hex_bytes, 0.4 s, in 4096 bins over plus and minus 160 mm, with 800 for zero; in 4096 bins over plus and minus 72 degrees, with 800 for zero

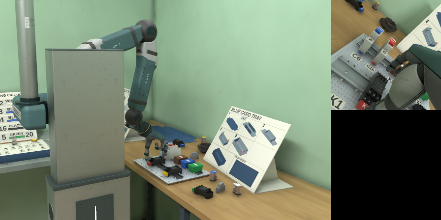R -32 496 1482, 3 100 8, 86 -7 51, 57, tips 16 -3 124, 14 93 125, 6 45 63. Base. Camera 556, 0 19 98, 100 -2 0

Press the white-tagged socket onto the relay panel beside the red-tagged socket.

AF07DA4AE80177E6364F07FE7D080080C84A8008007F6872800800800
